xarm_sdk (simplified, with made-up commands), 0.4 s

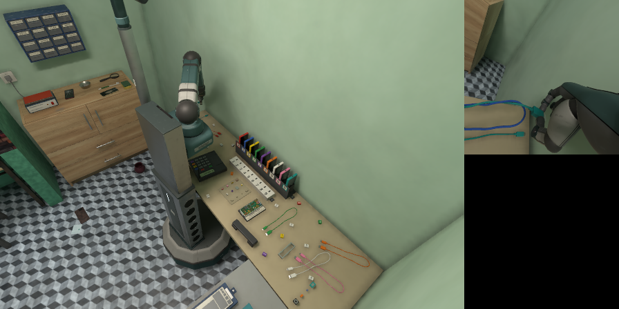R 487 480 135, 5 -3 -100, 62 78 1, 3, tips 18 35 105, 21 60 108, 6 45 62. Base. Camera -452 -838 1249, 48 49 -73, 73 -69 1
arm.set_servo_cartesian([487.0, 480.0, 134.6, 179.7, 3.2, 141.4])
arm.set_gripper_position(22)
arm.move_thumb(17.6, 35.3, 104.7)
arm.move_index(20.9, 60.5, 107.7)
arm.move_middle(6.1, 45.2, 62.4)
base.move(0.0, 0.0, 0.0)

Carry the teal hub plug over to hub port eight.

arm.set_servo_cartesian([473.1, 466.0, 194.7, 180.0, 3.2, 141.4])
arm.set_gripper_position(0)
arm.move_thumb(19.6, 48.5, 98.1)
arm.move_index(21.1, 44.5, 97.4)
arm.move_middle(6.1, 45.3, 62.3)
